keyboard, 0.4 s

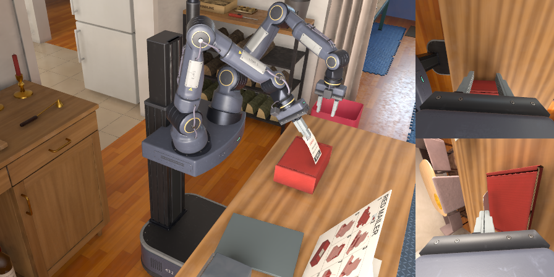R 383 805 1272, 59 74 -32, -65 67 35, 0. L 509 828 1484, -1 100 0, 86 1 -51, 50. Base. Camera 990, 2 55 83, 100 -3 0

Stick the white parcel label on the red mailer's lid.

R> d11 w18
